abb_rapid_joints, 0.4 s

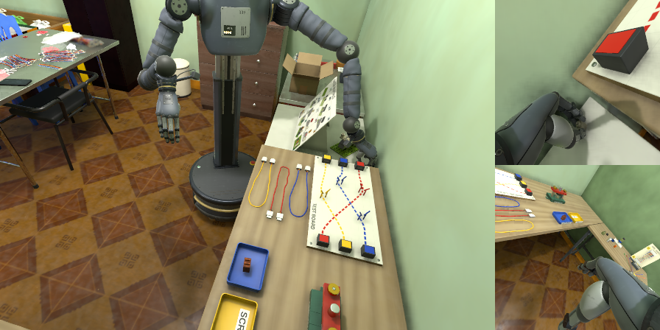R joints 11 30 -7 121 23 -90 21, 497 -269 261, 0 0 -100, 100 0 0, 96, tips 15 -12 123, 21 106 124, 4 106 125, -13 107 122, -28 104 102. L joints 62 50 -124 56 -147 34 -66, 517 575 19, -3 12 -99, -67 -74 -6, 7, tips 14 -34 125, 25 -57 126, 6 -56 125, -10 -40 61, -21 -40 55. Torso joints 794. Base. Camera 1345 -195 845, -72 18 -67, 18 98 7
T_ROB_R: MoveAbsJ [11.5,29.6,-7.3,121.5,22.8,-89.8,20.6], vmax, fine, tool0;
T_ROB_R: g_MoveTo 96.0;
T_ROB_R: Set_thumb [15.0,-12.0,123.1];
T_ROB_R: Set_index [21.1,105.6,124.2];
T_ROB_R: Set_middle [4.0,106.3,125.3];
T_ROB_R: Set_ring [-12.5,106.7,121.6];
T_ROB_R: Set_little [-28.1,104.4,102.2];
T_ROB_L: MoveAbsJ [62.0,50.3,-124.1,56.0,-147.1,34.0,-65.9], vmax, fine, tool0;
T_ROB_L: g_MoveTo 7.1;
T_ROB_L: Set_thumb [13.8,-34.3,124.7];
T_ROB_L: Set_index [24.7,-56.8,126.3];
T_ROB_L: Set_middle [5.7,-56.1,124.9];
T_ROB_L: Set_ring [-9.9,-40.2,60.7];
T_ROB_L: Set_little [-21.0,-40.0,55.0];
Set_torso [793.6];
Set_base [0.0,0.0,0.0];

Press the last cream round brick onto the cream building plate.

T_ROB_R: MoveAbsJ [11.4,29.6,-7.3,121.5,22.8,-89.8,20.6], vmax, fine, tool0;
T_ROB_L: MoveAbsJ [66.0,53.3,-123.8,62.4,-144.9,39.5,-67.1], vmax, fine, tool0;
T_ROB_L: g_MoveTo 0.0;
T_ROB_L: Set_thumb [17.0,-45.8,121.2];
T_ROB_L: Set_index [22.7,-48.3,123.9];
T_ROB_L: Set_middle [5.6,-52.5,123.7];
T_ROB_L: Set_ring [-9.9,-41.2,57.3];
T_ROB_L: Set_little [-21.2,-40.5,52.2];
